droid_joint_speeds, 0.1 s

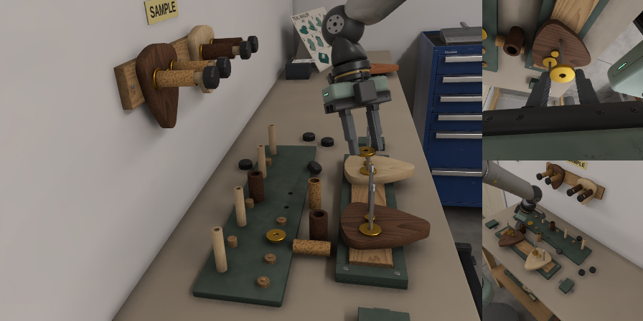R joints -7 12 -13 117 24 69 42, 411 52 171, -21 37 -91, -87 -50 0, 36. Torso joints 533. Base. Camera 430 763 482, 27 -87 -42, -96 -26 -9

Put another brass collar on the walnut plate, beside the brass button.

[-0.11, -0.11, 0.06, 0.14, 0.02, -0.09, 0.13, 1.00, 0.000, 0.000, 0.000, 0.00]
